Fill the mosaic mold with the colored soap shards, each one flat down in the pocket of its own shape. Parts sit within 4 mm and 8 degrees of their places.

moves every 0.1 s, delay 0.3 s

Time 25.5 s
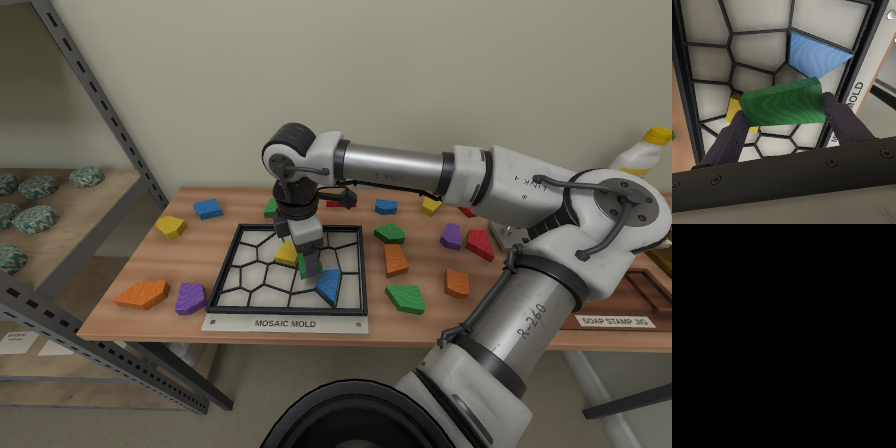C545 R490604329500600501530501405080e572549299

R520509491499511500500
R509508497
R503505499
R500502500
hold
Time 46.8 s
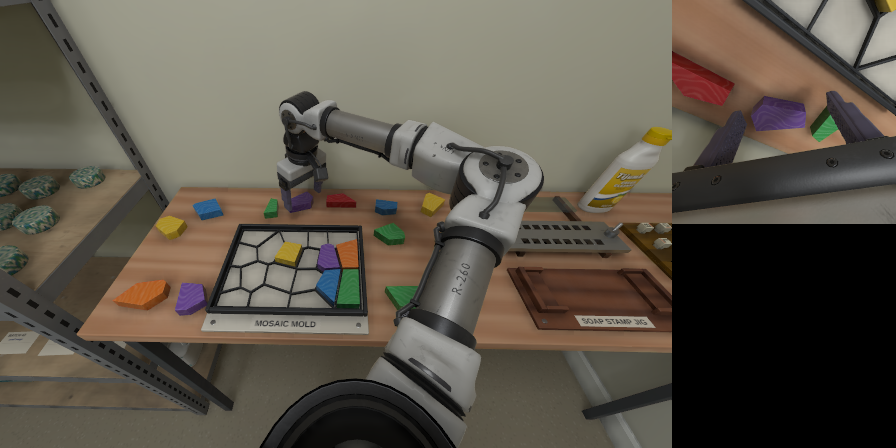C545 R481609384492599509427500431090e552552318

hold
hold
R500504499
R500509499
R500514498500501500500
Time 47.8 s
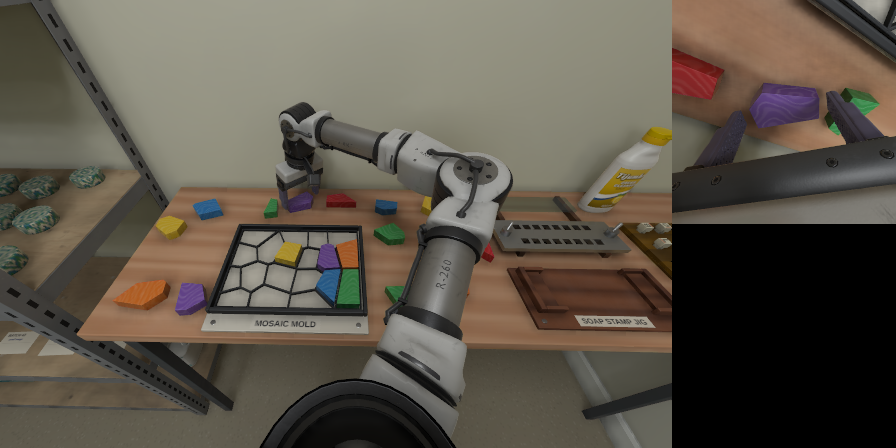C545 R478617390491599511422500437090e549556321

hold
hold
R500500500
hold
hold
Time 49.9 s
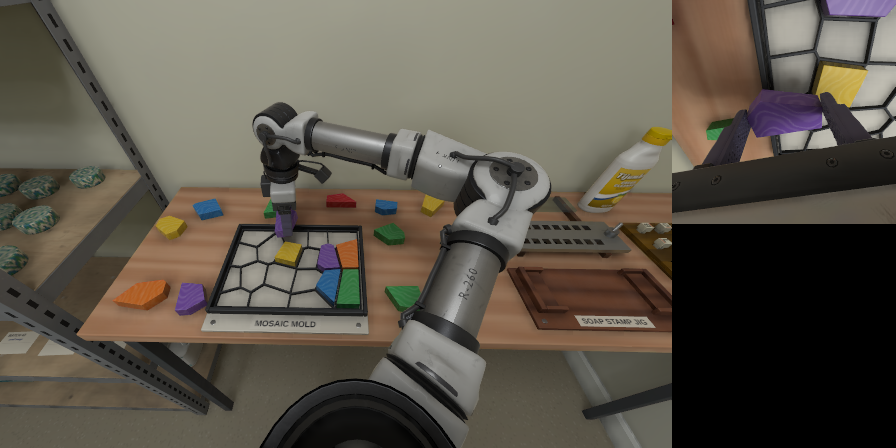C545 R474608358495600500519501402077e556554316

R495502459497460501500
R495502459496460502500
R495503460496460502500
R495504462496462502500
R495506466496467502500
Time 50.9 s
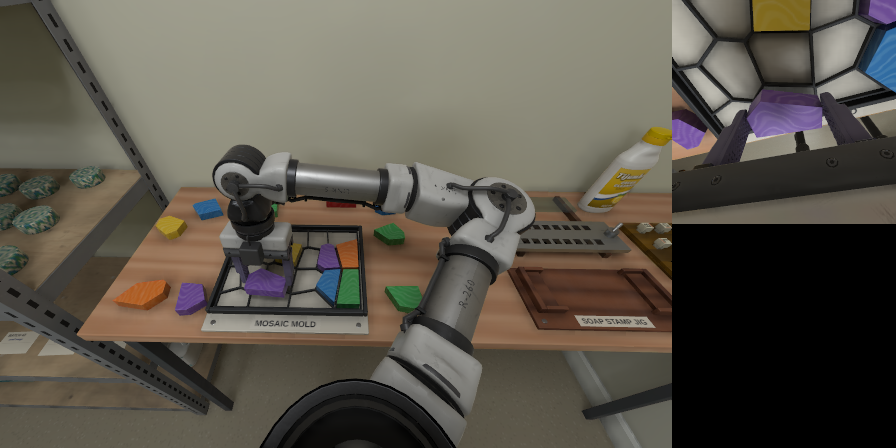C545 R469611320500599487600499495077e557565318

hold
hold
R500502501
R500505502500501500500
R500507502
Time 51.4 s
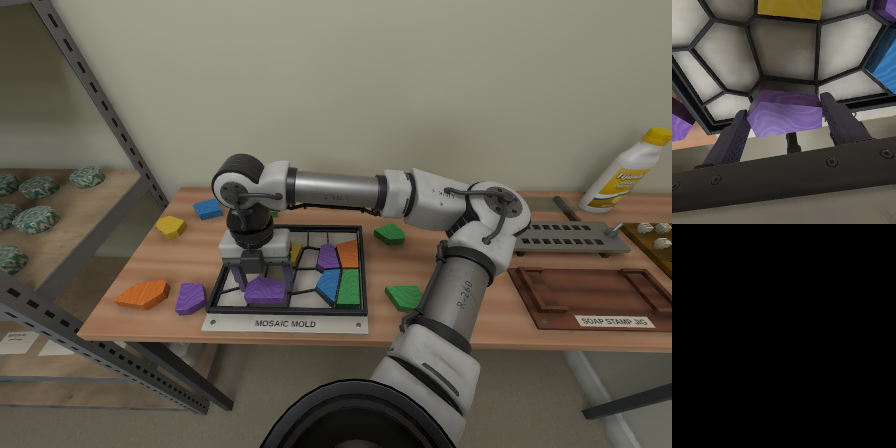C545 R468612318500599486600500501077e557566318

R500508501
R500507500
R500505500
R501504500
R501505500
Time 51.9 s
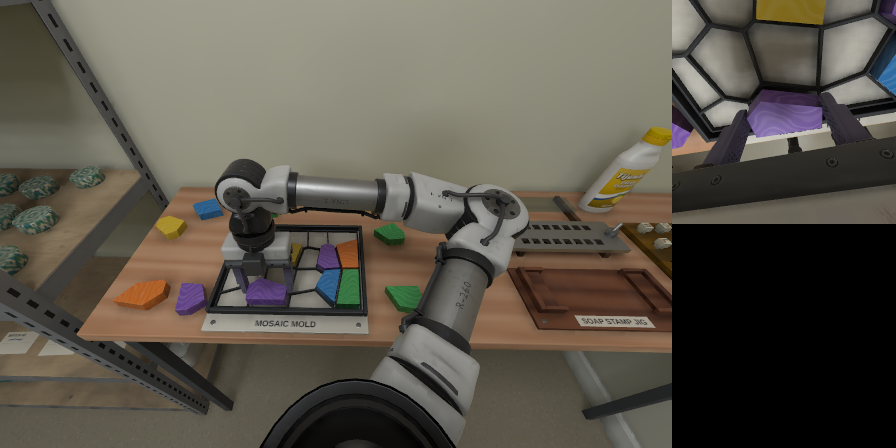C545 R468615319500599486600500500077e557568318

R500505500
R500503500
R500501500
hold
hold
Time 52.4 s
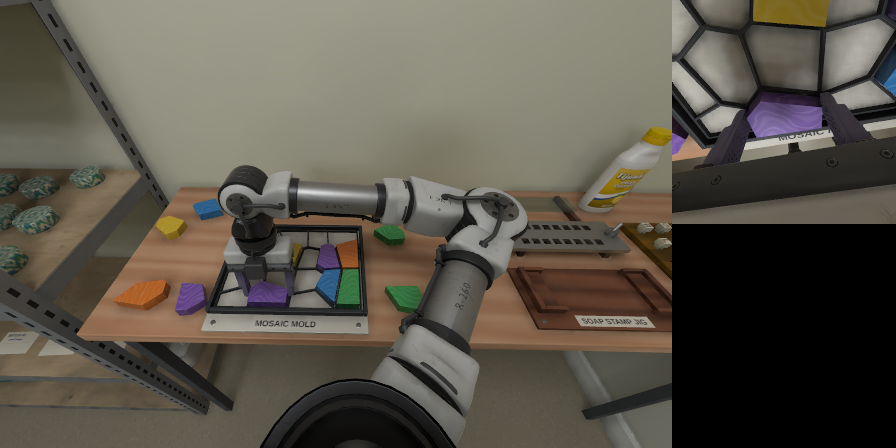C545 R469618319500599486600500500077e558569318

R500501500500500500510
R500501500500500500505
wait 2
R500497500
R500491500
R495484506500499500500
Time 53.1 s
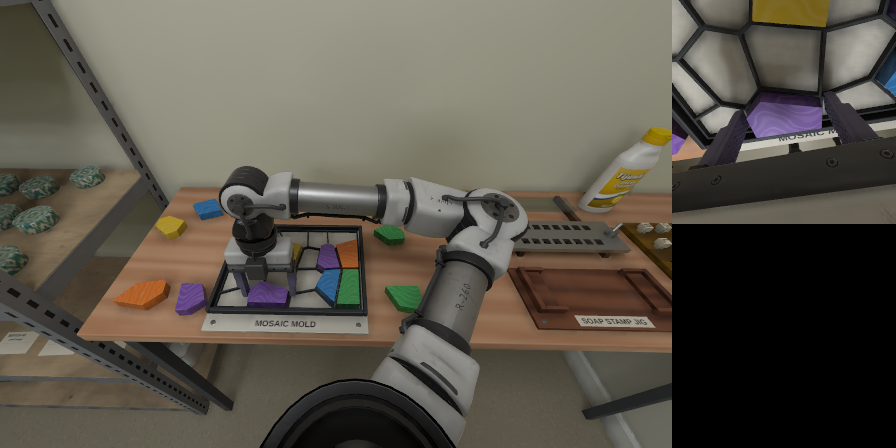C545 R469618319500599486600500500082e558569318

R487479515501497500500
R478480526502494501488
R471485534502491501500
R467491540503490501500
R465494542503490501500
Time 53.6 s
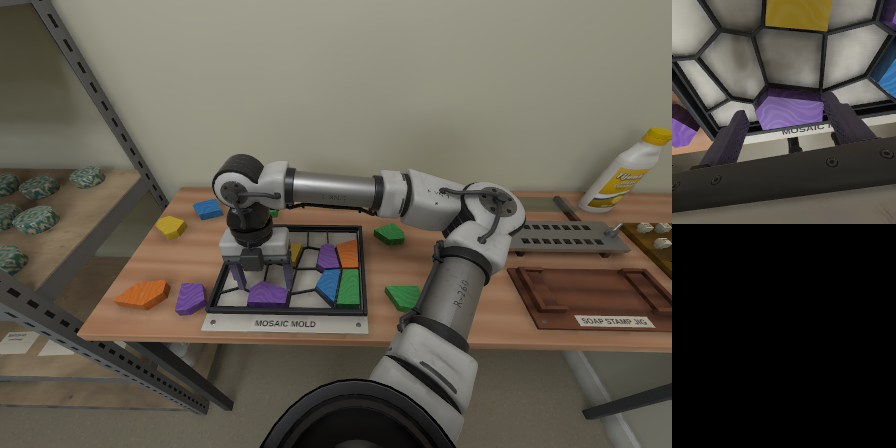C545 R467614320500599486600500501082e555566319

R465495543504489501500
R466497543504489501500
R465498543504489502500
R465499543503490502500
R465500543503490501500
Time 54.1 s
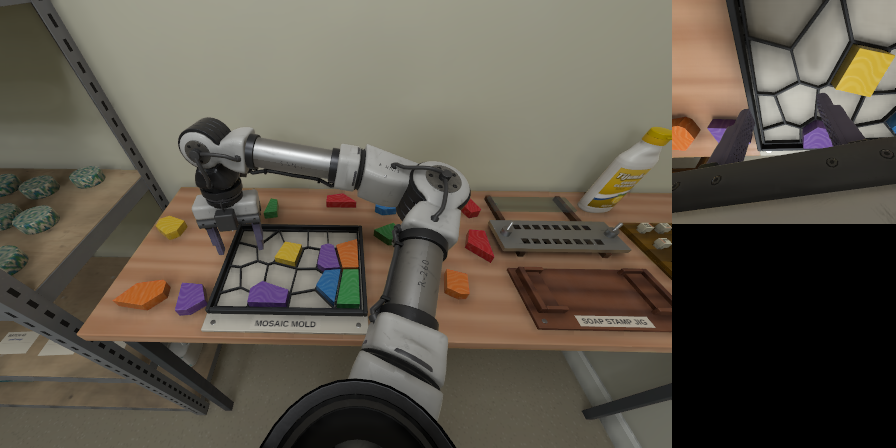C545 R452607339501599489599501517070e537564328

R465501543504489501500
R465502543504489501500
R465503543504489501500
R466504541504490501500
R469506539504491500500
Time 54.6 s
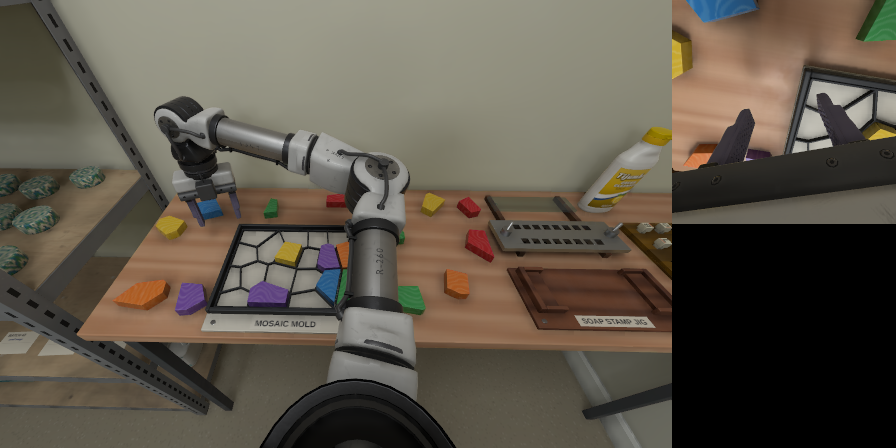C545 R433607362500600494593502537070e516563333

R476507531503493500500
R484509520503495500500
R492507511
R497504505
hold
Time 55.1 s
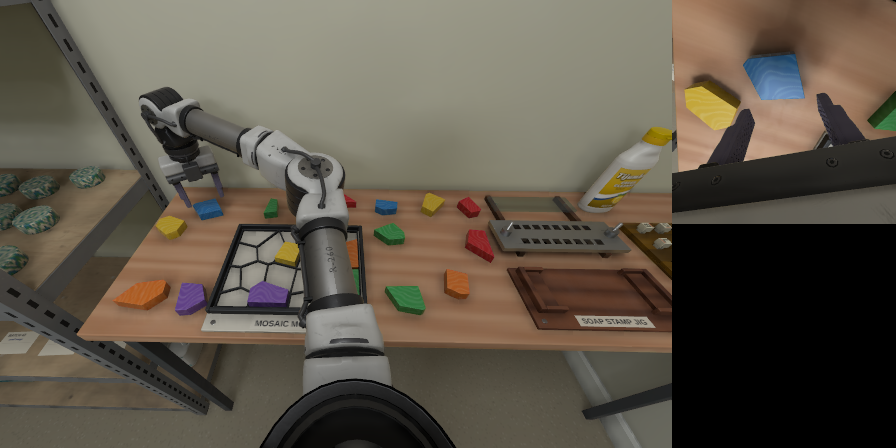C545 R417609381501600498585500552070e492563333

hold
hold
R501505498
R501510495
R501516495
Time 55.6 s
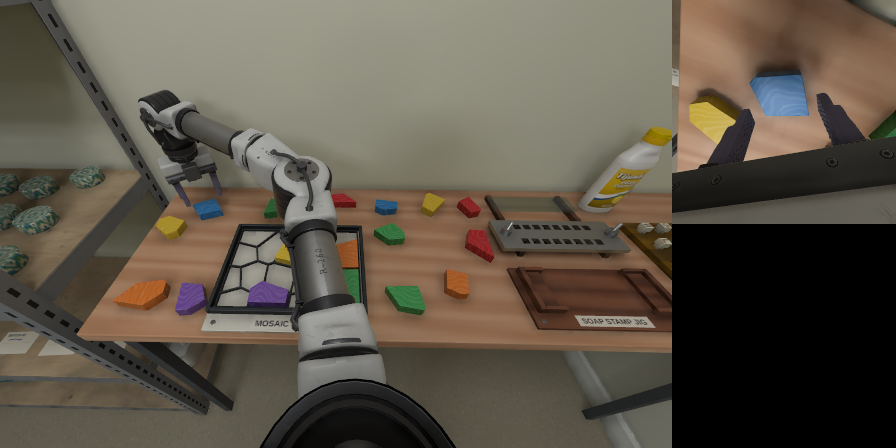C545 R415611384500600500584500554070e488564333

R501518497
R501517498
R500513499
R500508500
R500505500
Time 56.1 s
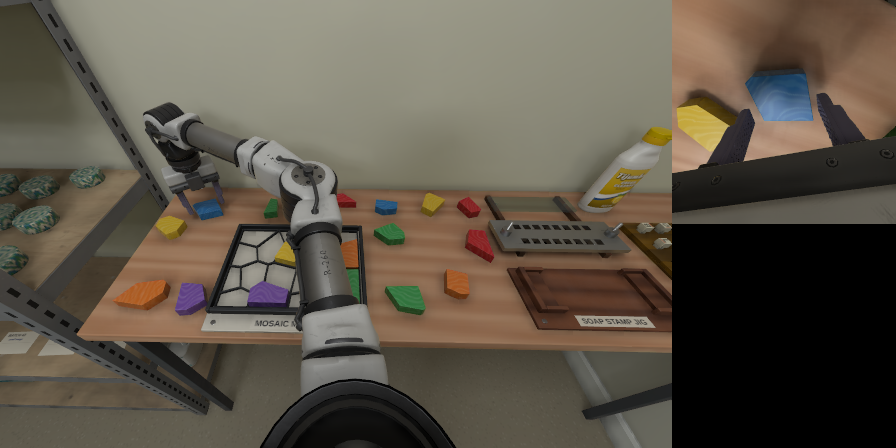C545 R416618382500600500584499553070e491567333

R500502500
hold
R500500500500499500484
hold
R500500500
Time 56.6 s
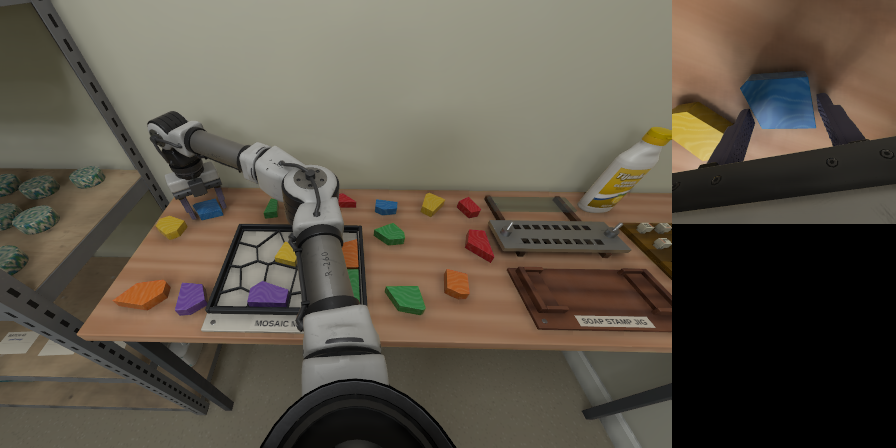C545 R416621382500600500584499553070e492569334

hold
hold
hold
R500499500
R500494500
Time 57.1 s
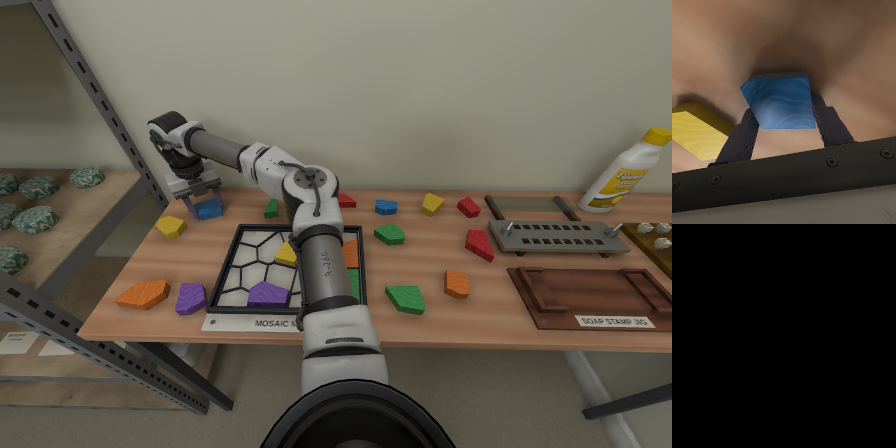C545 R416621382500600500584499554058e492569334

R501487499500501500500
R505477495500502500500
R512471488500504500500
R523474478499508500500
R531481469499512500500
R537489465499513500500
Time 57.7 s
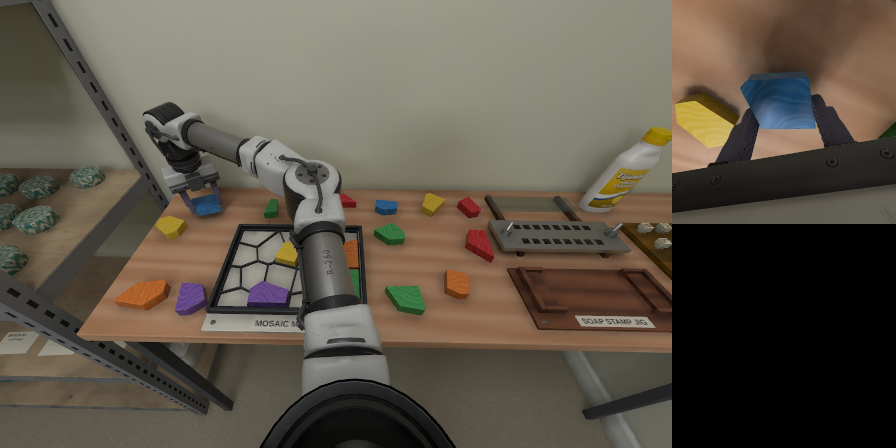C545 R416616381500600500585499553058e492567333

R538492463499513500500
R538495463499513500500
R538497463498514500500e545502493
R538498463498514500500
R538499463499514500500
